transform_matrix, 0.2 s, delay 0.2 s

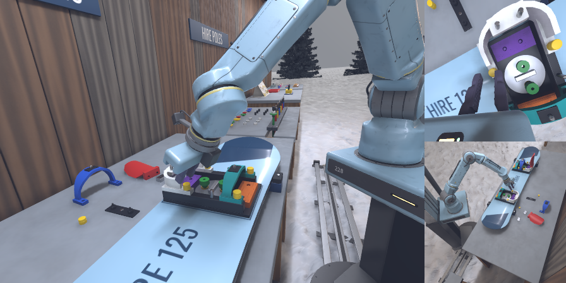R 656 -10 120, 30 -40 -87, -80 -59 0, 23. Base. Camera 715 425 325, -25 -92 -30, -96 28 -7
matrix: 0.516 -0.804 0.295 0.656 -0.696 -0.595 -0.403 -0.010 0.499 0.002 -0.866 0.120; gripper: 0.023
base: 0.000 0.000 0.000

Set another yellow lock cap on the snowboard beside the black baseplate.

matrix: 0.581 -0.697 0.421 0.723 -0.590 -0.717 -0.372 -0.031 0.561 -0.033 -0.827 0.135; gripper: 0.027
